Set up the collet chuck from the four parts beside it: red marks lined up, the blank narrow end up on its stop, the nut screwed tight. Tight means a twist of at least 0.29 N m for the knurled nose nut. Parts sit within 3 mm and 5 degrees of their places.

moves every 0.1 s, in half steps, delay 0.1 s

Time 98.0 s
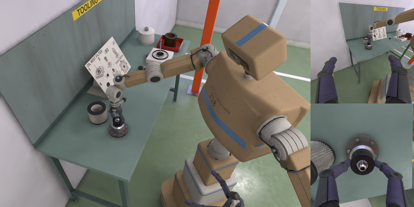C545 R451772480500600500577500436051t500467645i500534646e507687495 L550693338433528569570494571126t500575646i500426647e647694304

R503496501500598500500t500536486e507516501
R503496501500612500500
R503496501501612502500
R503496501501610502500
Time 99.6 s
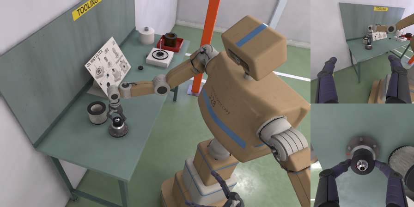C545 R451772479500600500414501552050t500467645i500534646e518705490 L550693338433528569570494571126t500575646i500426647e647694305

R505496507502612499500
R507496506502612499500
R507496506502612499500
R507496506500612500500
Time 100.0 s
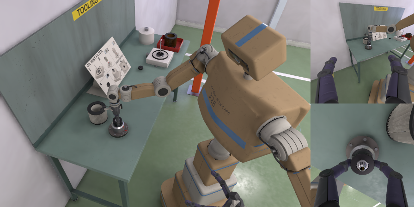C545 R450772480500600500478500598050t500467645i500534646e518704486 L550693338433528569570494571126t500575646i500426647e647694305

R509496505500610500500
R508496503502612499500
R508496503501612497500
R508496503499612498500e479464485
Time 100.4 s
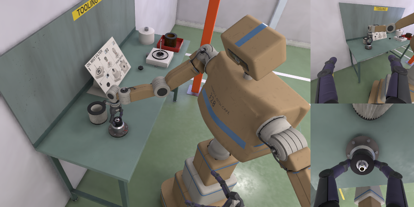C545 R450772480499600500555500584050t500467645i500534646e516701482 L550693338433528569570494571126t500575646i500426647e647694305

R507496501500612500500
R507496501502612499500
R507496501502612499500
R506496500500612500500
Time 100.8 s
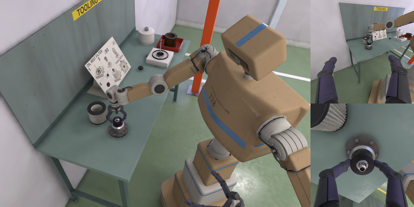C545 R451772480500600500598500519050t500467645i500534646e512694480 L550693338433528569570494571126t500575646i500426647e647694305

R506496500500586500500
R504496500500546500500
R504496500
hold
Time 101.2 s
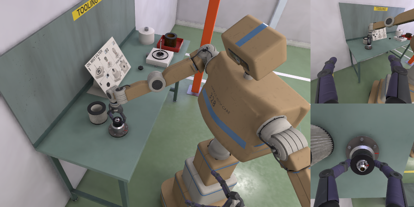C545 R451772480500600500592500460050t500467645i500534646e510689479 L550693338433528569570494571126t500575646i500426647e647694304

hold
Rt500519495i500472492
Rt500499500i500499500
Rt500498500i500502500
Rt500496500i500504500
Rt500497500i500504500
hold
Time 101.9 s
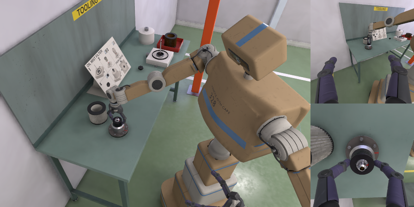C545 R451772480500600500592500460057t500463646i500537646e510689479 L550693338433528569570494571126t500575646i500426647e647694304

hold
Rt500499500
R503496503500476500500t500499500
R503496503500434500500e507516501
R504498505500402500500
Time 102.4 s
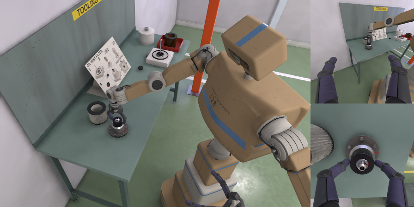C545 R451772480500600500594500466061t500461646i500539646e510689479 L550693338433528569570494571126t500575646i500426647e647694304

R506498504500390500500
R503498503498390501500
R503498503498390501500e515530511
R503496503500388500500
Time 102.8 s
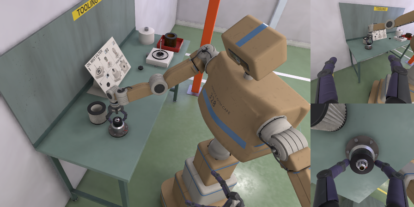C545 R451772480500600500593500538062t500461646i500539646e513695480 L550693338433528569570494571126t500575646i500426647e647694304

R504496505500388500500
R502498504500388500500
R503498503498388501500
R503498503497388499500
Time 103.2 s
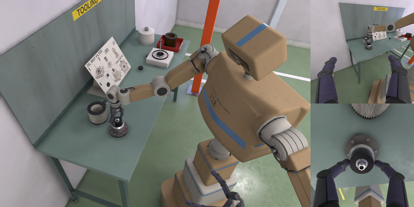C545 R451772480500600501538499593062t500461646i500539646e516701483 L550693338433528569570494571126t500575646i500426647e647694304

R502498506498388501500
R502498504498388501500
R503498503498390501500
R503496503500390500500
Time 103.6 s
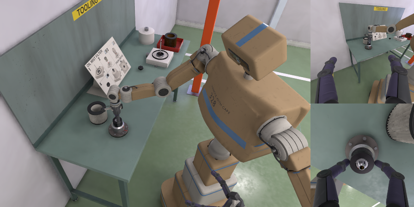C545 R451772480500600500459500591062t500461646i500539646e518705486 L550693338433528569570494571126t500575646i500426647e647694304

R502496504500390500500
R501498502497388499500e487486521
R501498502497388499500
R503498503497388499500
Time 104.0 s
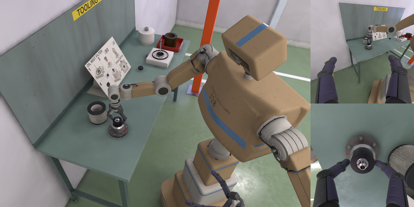C545 R451772480500600501406500534062t500461646i500539646e518705490 L550693338433528569570494571126t500575646i500426647e647694304

R503496503497388499500
R503496503499390498500
R503496501500390500500
R503498503498390501500
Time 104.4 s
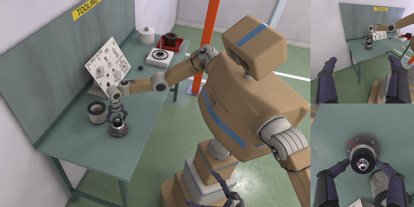C545 R451772480500600501410500456062t500461646i500539646e515701493 L550693338433528569570494571126t500575646i500426647e647694304

R503496503497390499500
R503496503499388498500
R503496501499388498500
R503496503500388500500
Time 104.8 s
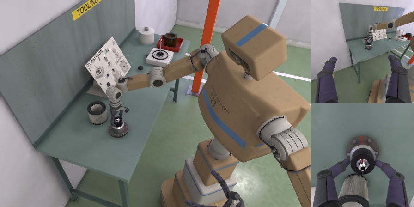C545 R451772480500600500469500405062t500461646i500539646e511695496 L550693338433528569570494571126t500575646i500426647e647694304

R503496503500388500500
R505496502500388500500
R505496502500390500500
R503496503500414500500
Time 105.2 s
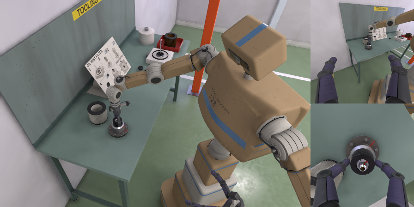C545 R451772480500600500547500412062t500461646i500539646e508689495 L550693338433528569570494571126t500575646i500426647e647694304

R503496501500454500500
hold
hold
hold
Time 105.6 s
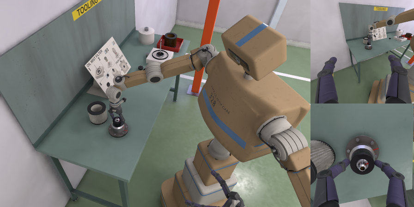C545 R451772480500600500578500437062t500461646i500539646e507687495 L550693338433528569570494571126t500575646i500426647e647694304

Rt500505500i500495500
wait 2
Rt500500501i500500501
Rt500513498i500481496
Rt500527492i500462487
Rt500537486i500449476
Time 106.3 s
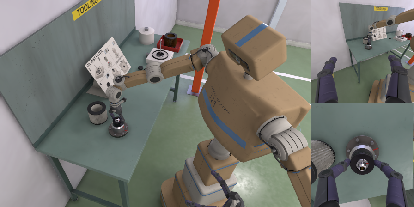C545 R451772480500600500577500436054t500464646i500535647e507687495 L550693338433528569570494571126t500575646i500426647e647694304

hold
R505496502498524501500t500537485i500449475
R505496502498566501500
R503496503500596500500
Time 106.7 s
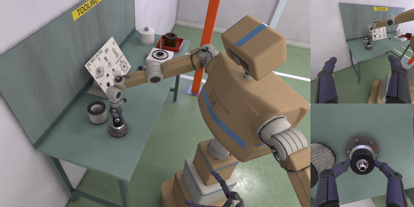C545 R451772480500600500569500428050t500467645i500534646e507688495 L550693338433528569570494571126t500575646i500426647e647694304

R505496502500608500500t500536486
R505496502500608500500e511520500
R503496503500610500500
R503496503500610500500
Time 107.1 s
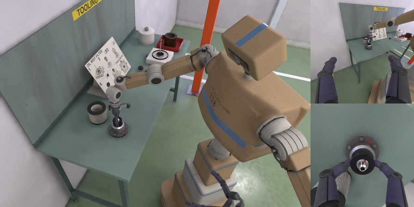C545 R451772480500600500501500400050t500467645i500534646e509691496 L550693338433528569570494571126t500575646i500426647e647694304

R503496503500612500500
R503496503500610500500
R503496503500608500500
R503496503501608502500
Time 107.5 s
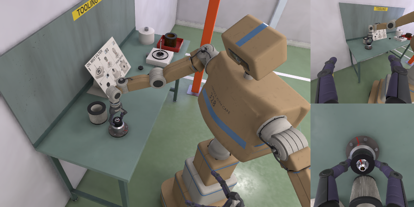C545 R451772480500600500429500429050t500467645i500534646e512696495 L550693338433528569570494571126t500575646i500426647e647694305

R503496503501608502500
R504496505500610500500
R502496506500610500500
R502496506502610499500
